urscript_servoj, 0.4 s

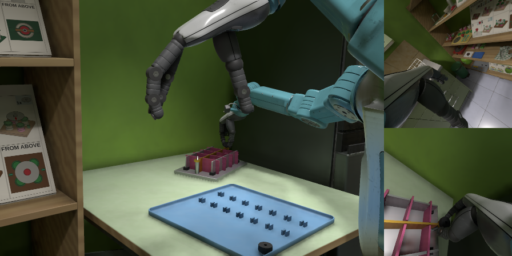R joints -41 61 80 53 53 -61 18, 123 -884 76, 0 0 -100, 13 -99 0, 15, tips 17 27 124, 15 69 126, 6 45 70. L joints 110 6 -57 90 57 -116 67, 542 5 337, -1 0 -100, -100 0 1, 96, tips 15 12 123, 21 -106 124, 4 -106 125. Torso joints 190. Base. Camera 708 470 400, -31 -93 -18, -95 31 3
servoj([-0.7186, 1.0599, 1.4014, 0.9225, 0.9219, -1.0677, 0.3172]) # right
rq_move(214) # right
set_thumb([0.017, 0.027, 0.124]) # right
set_index([0.015, 0.069, 0.126]) # right
set_middle([0.006, 0.045, 0.070]) # right
servoj([1.9259, 0.1068, -0.9957, 1.5734, 0.9875, -2.0161, 1.1729]) # left
rq_move(0) # left
set_thumb([0.015, 0.012, 0.123]) # left
set_index([0.021, -0.106, 0.124]) # left
set_middle([0.004, -0.106, 0.125]) # left
set_torso([0.190])
set_base([0.000, 0.000, 0.0000])

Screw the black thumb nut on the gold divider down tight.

rq_move(242) # right
set_thumb([-0.001, 0.034, 0.123]) # right
set_index([0.032, 0.062, 0.125]) # right
set_middle([0.006, 0.045, 0.069]) # right
